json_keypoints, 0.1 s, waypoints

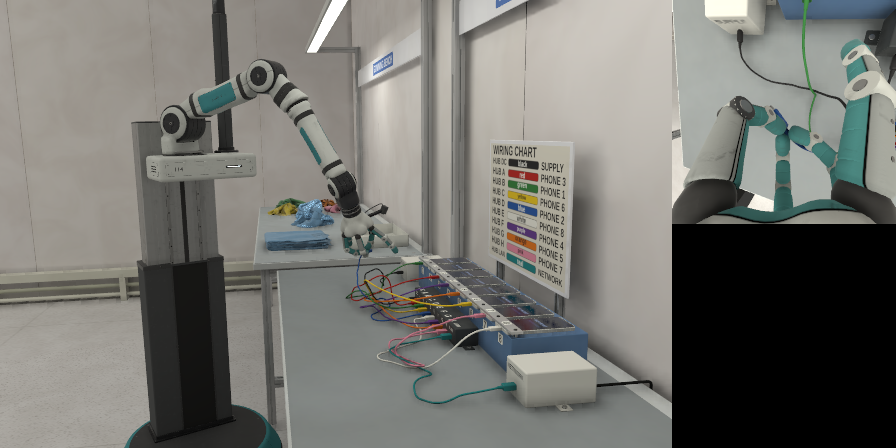R 488 446 985, -14 41 -90, 28 -86 -43, 8, tips 0 -10 130, 93 -30 143, 9 10 132, -9 10 132, -94 -31 143. Base. Camera 1995 -510 1366, -86 48 -16, 49 87 -3
{"arm": {"points": [504.5, 396.9, 1092.8, 484.1, 458.4, 990.8, 492.0, 434.1, 978.5], "thumb": [0.0, -10.4, 130.0], "index": [92.8, -30.4, 142.8], "middle": [9.0, 9.6, 132.1], "ring": [-8.8, 9.5, 132.2], "little": [-93.8, -30.7, 142.6]}, "base": [0.0, 0.0, 0.000]}

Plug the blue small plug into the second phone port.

{"arm": {"points": [511.8, 410.1, 1092.2, 500.8, 473.4, 990.0, 504.9, 450.2, 978.6], "thumb": [0.0, -11.3, 130.3], "index": [92.9, -30.5, 142.7], "middle": [5.9, 8.6, 130.1], "ring": [-6.1, 9.3, 130.9], "little": [-93.5, -30.6, 142.8]}, "base": [-0.2, 0.0, 0.000]}
